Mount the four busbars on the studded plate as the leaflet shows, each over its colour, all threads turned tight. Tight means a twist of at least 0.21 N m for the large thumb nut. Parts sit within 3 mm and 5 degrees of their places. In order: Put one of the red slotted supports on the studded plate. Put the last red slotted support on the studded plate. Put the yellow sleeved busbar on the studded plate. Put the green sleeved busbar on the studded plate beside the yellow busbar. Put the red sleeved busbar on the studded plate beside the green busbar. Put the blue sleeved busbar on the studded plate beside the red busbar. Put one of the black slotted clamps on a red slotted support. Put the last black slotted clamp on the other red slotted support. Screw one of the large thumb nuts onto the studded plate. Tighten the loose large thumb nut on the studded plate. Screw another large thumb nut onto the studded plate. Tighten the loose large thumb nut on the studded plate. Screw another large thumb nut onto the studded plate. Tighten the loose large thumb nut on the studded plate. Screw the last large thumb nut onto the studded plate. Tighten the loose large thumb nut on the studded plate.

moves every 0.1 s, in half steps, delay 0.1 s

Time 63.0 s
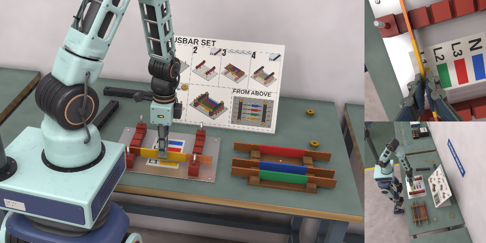C534 R491706514500600499516501599004e473553490

hold
hold
hold
hold
R500488500
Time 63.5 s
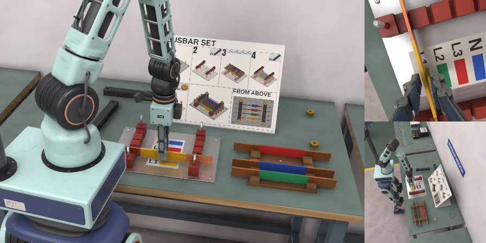C534 R491706514500600499516501599018e473554491

R500464500
R510452500
R528452498
R557464496500500500504
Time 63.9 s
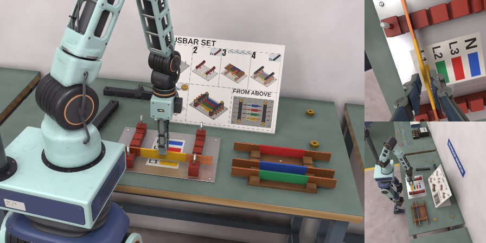C534 R492698514500600499516501599018e469549483

R588478493
R610490489
R623496488
R625500485e564530486
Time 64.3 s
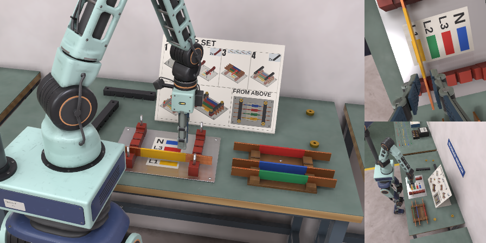C534 R512694512500600499516501599022e478552480

R620502482
R622502476
R620500472
R615500465501500498500
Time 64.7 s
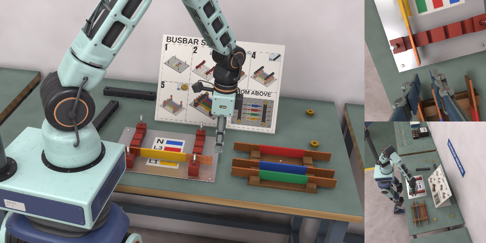C534 R539694507499600499516501599022e491560477

R614500460
R610502458
R599502460e550540474
R584504464
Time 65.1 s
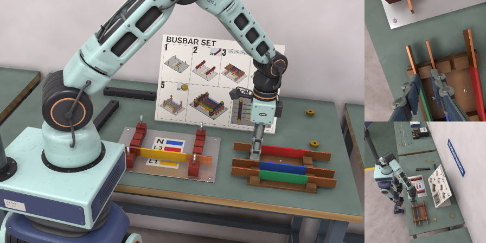C534 R563694498499600499516501599022e503569472

R572506467
R552510478
R534516487
R516516494
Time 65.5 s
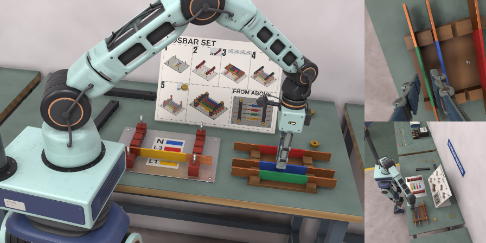C534 R577696492499600499516501599022e510576470

R507510497
hold
hold
hold
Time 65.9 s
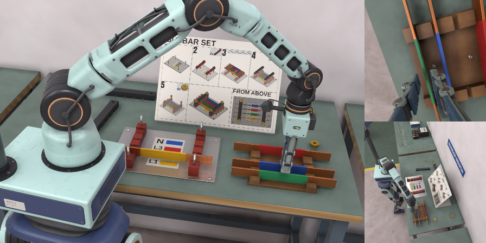C534 R578698492500600499516501599022e511577470

R499522502
R497544500501500498500
R498548499
R500534500
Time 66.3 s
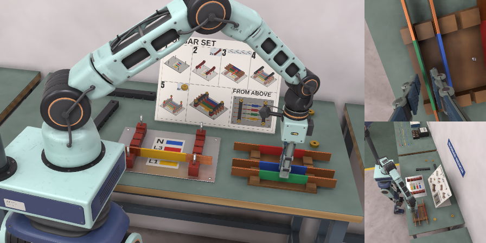C534 R578705492500600500516500599022e513580470

R500518500
hold
hold
R500498500500500500478
hold
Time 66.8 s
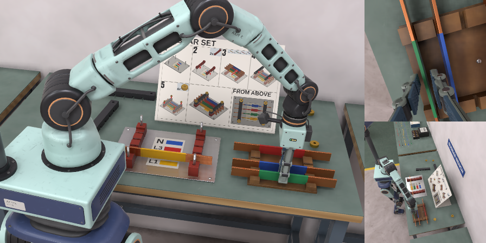C534 R578707492501600500516500599022e513581470

hold
hold
hold
hold
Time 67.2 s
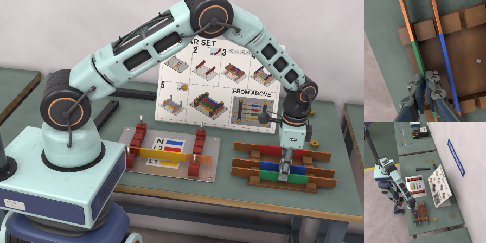C534 R578707492500600500516500599004e513581471

hold
hold
R499474502
R493448503
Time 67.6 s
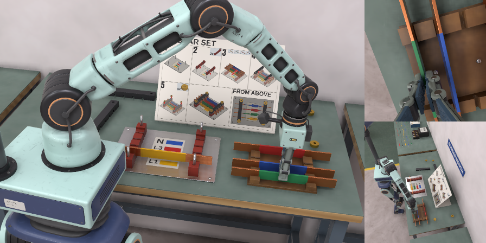C534 R578705492500600500516500599004e513580470

R468438511
R435450523
R404468536
R383482542e439442514
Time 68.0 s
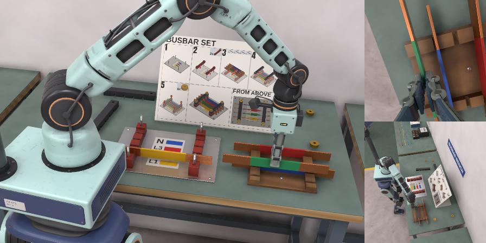C534 R565695496501600500516500599004e503568472

R370492546
R371494544
R374496544
R371498544
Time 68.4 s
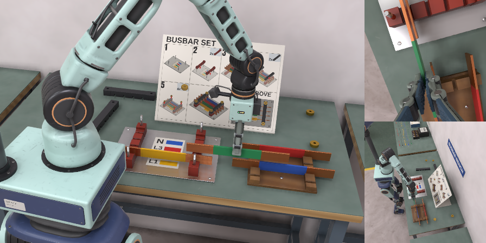C534 R538694506502600500516500599004e489557477

R370498546
R370498546
R377498543
R386502540e457486519
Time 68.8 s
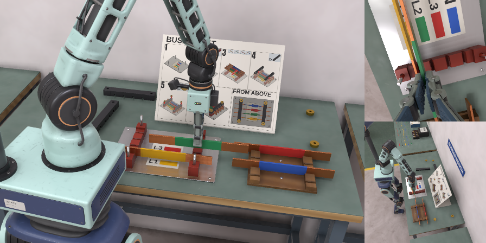C534 R510695516502600500516500599004e475551483

R400510535e469494520
R424516528500500503500
R451524517
R477528508
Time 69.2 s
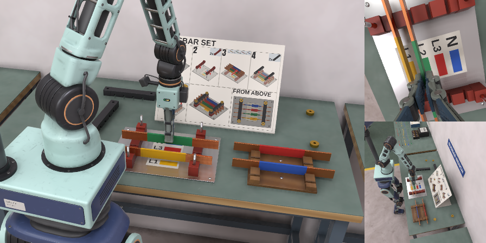C534 R493698522501600500516500599004e470551488

R493520503
hold
R500498500
hold
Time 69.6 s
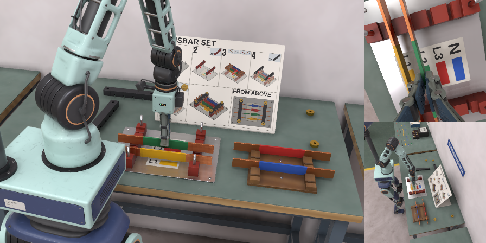C534 R492701522500600500516500599004e471552490

hold
R500500500
R500506500498498499500
R500508500
R499508502
R500508500
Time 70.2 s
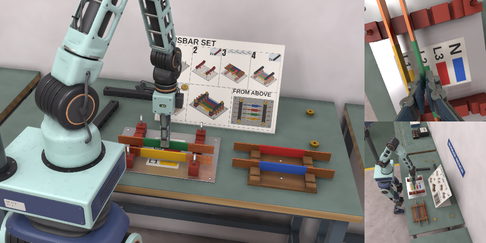C534 R492703522501600499515501599004e472554492

R500510500
R500510500
R500508500
R500504500
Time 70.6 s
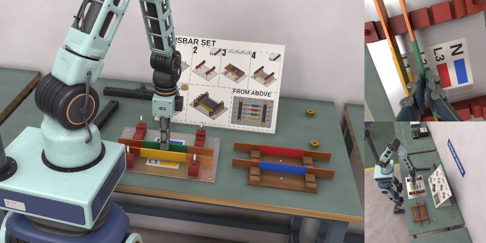C534 R492706522501600499516501599004e473555494

hold
R500500500
hold
hold
R500502500500500500512
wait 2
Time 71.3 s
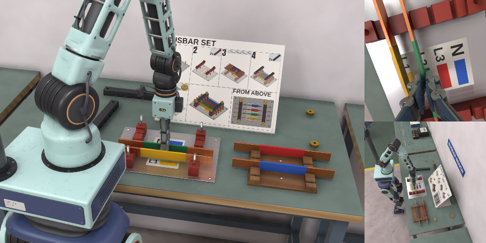C534 R492706522501600499516501599008e473555495

hold
R500488500
R500464500
R510450500
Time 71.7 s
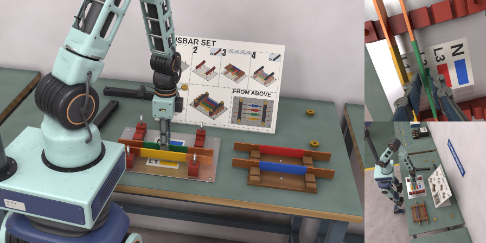C534 R492704523501600499515501599018e471553492

R529452501
R558466501499500502504
R589478501
R612488500
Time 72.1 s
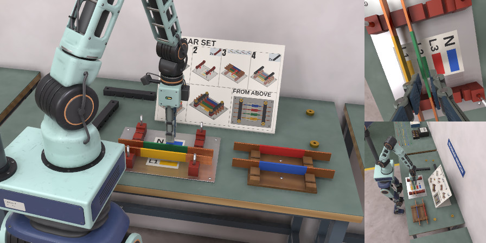C534 R501695523500600499515501599021e473552486

R620496499
R625500500e565534494
R624502501501500498500
R622502500
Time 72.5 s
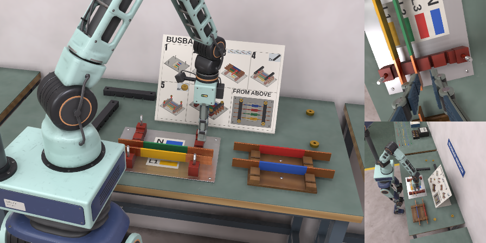C534 R527694523499600499516501599022e487559485

R619502501
R622500500
R626500501
R619502501
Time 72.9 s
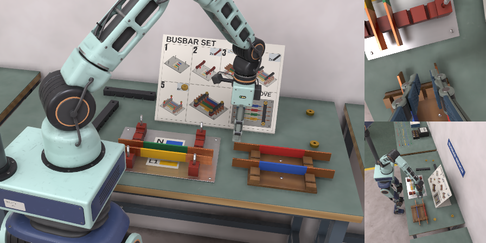C534 R554694522499600499516501599022e500570485

R609502501e554562496
R597504502
R579506502
R557510503
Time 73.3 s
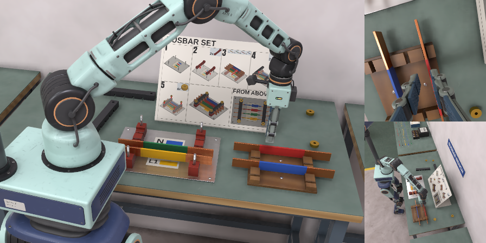C534 R576695522499600499516501599022e511584486

R538516502
R520516499
hold
R502502501
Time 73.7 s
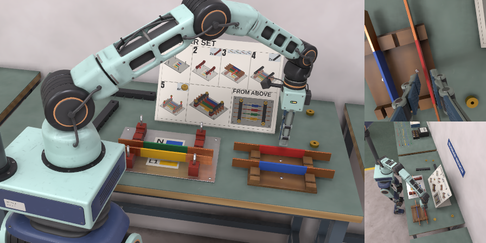C534 R583698523500600499516501599022e514590486

hold
hold
hold
hold
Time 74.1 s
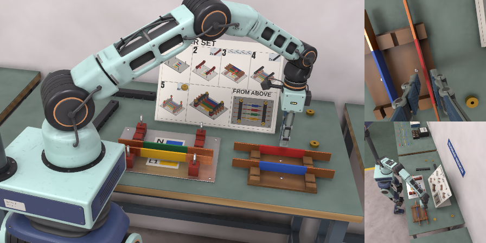C534 R583698523500600499516501599022e514589486

R498522499
R498542499500502500500
R498546499
R500532500
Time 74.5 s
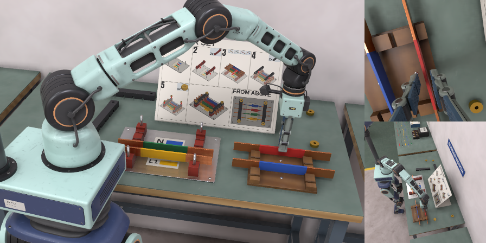C534 R583704522500600499516501599022e515593487

R500516500
hold
hold
R499500502500500500478
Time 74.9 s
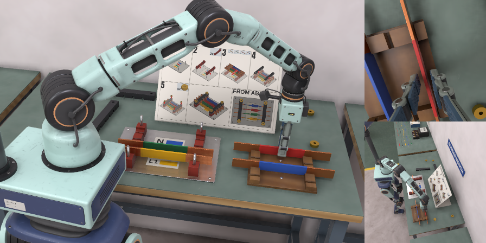C534 R583707522500600499516501599022e516594488

hold
R500500500
hold
hold
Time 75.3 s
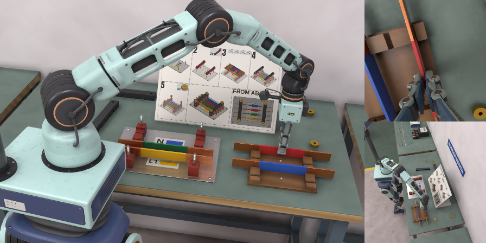C534 R583707523500600499516501599005e516594488

hold
hold
hold
R500478500
R497460500
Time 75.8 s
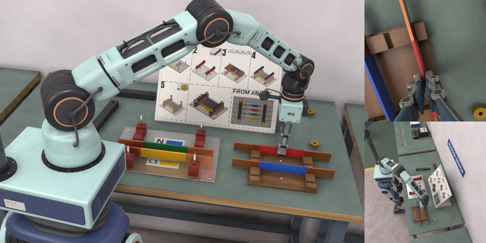C534 R583706523500600499516501599004e515593487

R481454503
R456464503
R427474507
R400484510
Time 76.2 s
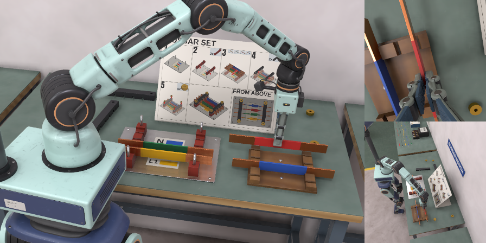C534 R574698523501600499517501599004e509582487

R384492512e447432499
R380494511e447440499
R378496510e446446504
R378498510
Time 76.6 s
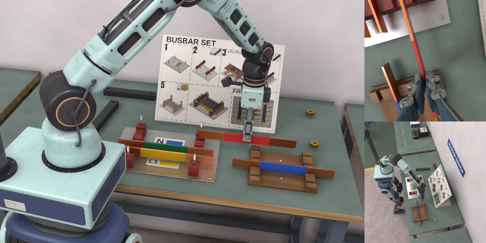C534 R549697526501600499517500599004e497568487

R377498512
R380496511
R377496512
R380498511
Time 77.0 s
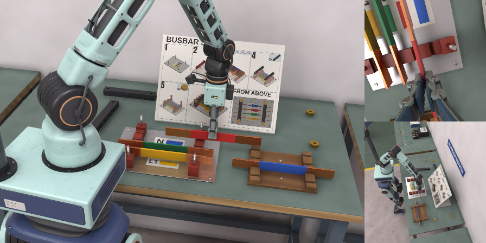C534 R522697529501600499517500599004e483559490

R388498510
R401500509500498503500
R417502508
R432506506e477494508
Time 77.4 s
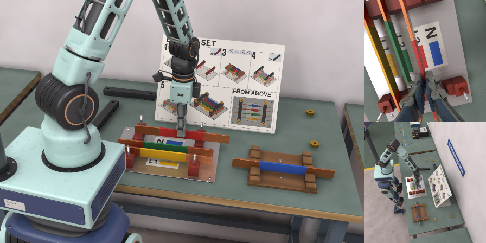C534 R500698531501600500516500599004e473554492

R456512503499500502500e492500511
R476516503e501506513
R490512500e504506508
R497504500e503504502
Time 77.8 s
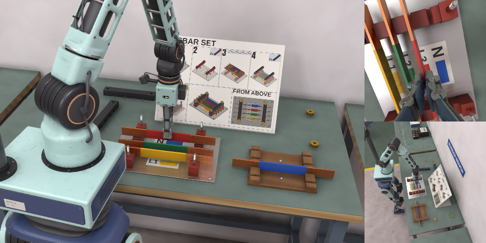C534 R494701531500600499516501599004e472555495

hold
hold
R500500500
R500504500
R500508500
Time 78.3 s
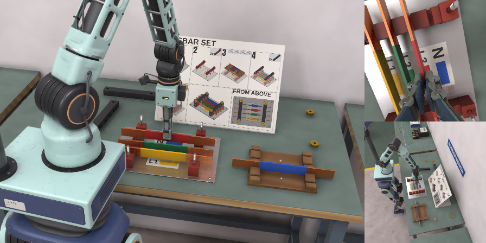C534 R494702531500600499516501599004e472555495

R500508500
R500508500
R500508500
R500510500
